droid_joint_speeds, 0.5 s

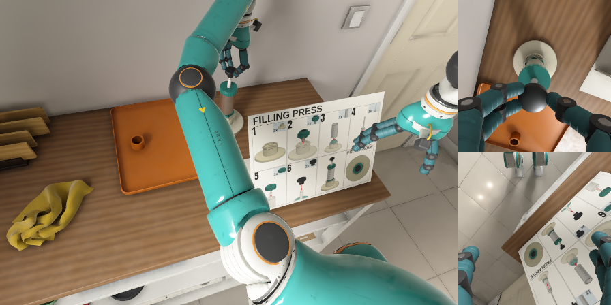R joints 117 29 -52 89 107 -113 2, 369 42 298, 0 0 -100, 0 100 0, 126, tips 0 -75 146, 12 74 147, -12 74 147. L joints 102 76 -69 54 -86 107 -117, 535 498 238, 0 2 -100, -48 -88 -1, 25, tips 0 21 145, 12 -20 146, -12 -22 146. Torso joints 465. Base. Camera -133 254 772, 57 18 -80, 42 -90 9

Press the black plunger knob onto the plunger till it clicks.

[0.00, 0.00, 0.00, 0.00, 0.00, 0.00, 0.00, 0.00, 0.000, 0.000, 0.000, 0.000, 0.000, 0.000, 0.000, 0.000, 0.000, -0.05, 0.02, 0.00, 0.05, 0.02, -0.05, 0.02, 0.92, 0.000, 0.000, 0.000, 0.000, 0.000, 0.000, 0.000, 0.000, 0.000, 0.000, 0.000, 0.000, 0.000]
